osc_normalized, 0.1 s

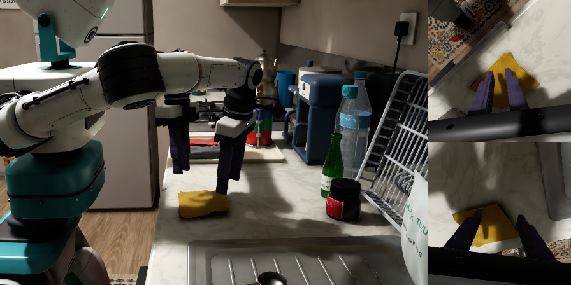R 468 -126 93, -10 13 -99, -46 -88 -7, 67. L 355 -16 89, 4 -9 -100, 54 84 -5, 22. Base. Camera 389 -973 446, 5 96 -29, 100 -5 0

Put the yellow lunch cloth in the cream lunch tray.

[-0.009, -0.033, 0.011, 0.005, 0.003, -0.094, -0.05, 0.024, 0.005, 0.003, -0.006, -0.003, -0.087, 0.63, 0.000, 0.000, 0.000]
